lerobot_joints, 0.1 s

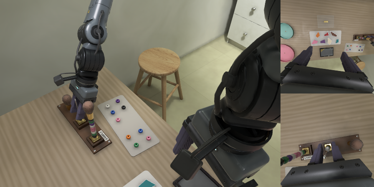R joints -6 45 -32 75 -12 -31 -105, 369 -451 72, 38 -14 -92, -35 -94 0, 30. L joints 82 13 -99 75 -68 -2 -60, 536 14 375, 4 -17 -98, -53 -84 12, 94. Torso joints 728. Base. Camera 753 34 759, -60 -36 -71, -52 86 0
{"right_j1.pos": -6.5, "right_j2.pos": 44.7, "right_j3.pos": -31.9, "right_j4.pos": 75.0, "right_j5.pos": -12.2, "right_j6.pos": -30.9, "right_j7.pos": -105.0, "right_grip.pos": 32, "left_j1.pos": 82.2, "left_j2.pos": 13.5, "left_j3.pos": -99.0, "left_j4.pos": 75.3, "left_j5.pos": -68.0, "left_j6.pos": -2.1, "left_j7.pos": -60.5, "left_grip.pos": 100, "t1.pos": 727.6, "forward.pos": 0.0, "left.pos": 0.0, "turn_left.pos": 0.0}

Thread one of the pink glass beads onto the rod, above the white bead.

{"right_j1.pos": -8.6, "right_j2.pos": 45.7, "right_j3.pos": -31.9, "right_j4.pos": 77.6, "right_j5.pos": -11.1, "right_j6.pos": -31.6, "right_j7.pos": -104.4, "right_grip.pos": 32, "left_j1.pos": 82.2, "left_j2.pos": 13.5, "left_j3.pos": -99.0, "left_j4.pos": 75.4, "left_j5.pos": -68.0, "left_j6.pos": -2.1, "left_j7.pos": -60.4, "left_grip.pos": 100, "t1.pos": 727.6, "forward.pos": -0.1, "left.pos": 0.1, "turn_left.pos": 0.0}
